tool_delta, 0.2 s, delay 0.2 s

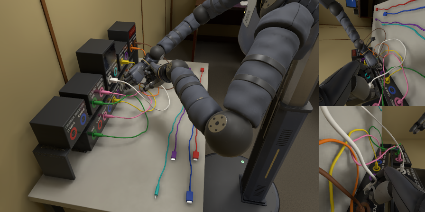R -166 620 956, -75 65 12, -16 -1 -99, 8, tips 18 30 124, 15 60 125, 7 45 63, -10 43 56, -22 42 51. L -59 494 762, -74 66 14, -19 1 -98, 18, tips 15 -24 124, 16 -70 126, 6 -44 74, -10 -40 66, -21 -39 59. Base. Camera 673, 0 61 79, 100 0 0

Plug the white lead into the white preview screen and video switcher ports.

R501499474500500500492t498510498i501493498m500500499r500500500l500500499 L500500500t500500500i500500500m500500500r500500500l500500500 B500500500
